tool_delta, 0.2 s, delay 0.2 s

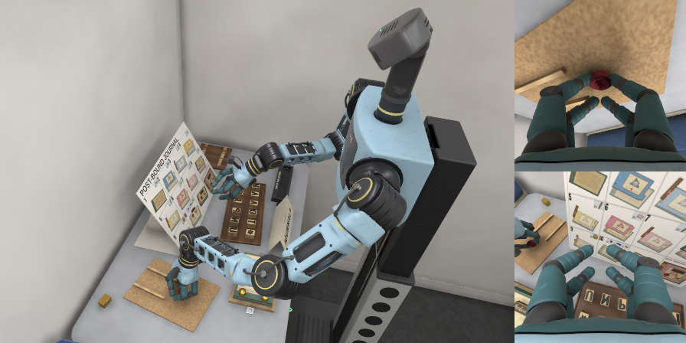R -50 886 939, -75 65 -13, -17 0 99, 16, tips 19 -16 131, 19 16 131, -19 16 131, -19 -16 131. L -144 1054 646, -21 96 -18, 66 0 -75, 19, tips 18 18 131, 19 -18 131, -19 -9 128, -19 9 128. Base. Camera 1083, 6 64 76, 100 -9 0

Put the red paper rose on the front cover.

Rt500500500m500500501 L495502469504499501485t500494498i500510497m500500500r500500500 B500500500
